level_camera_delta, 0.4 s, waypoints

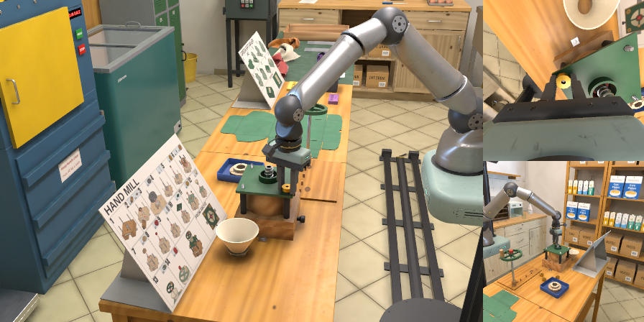R 110 690 1177, -1 100 0, -82 0 58, 27. Base. Camera 851, -1 46 89, 100 2 0

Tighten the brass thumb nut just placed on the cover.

R500500500500605500473
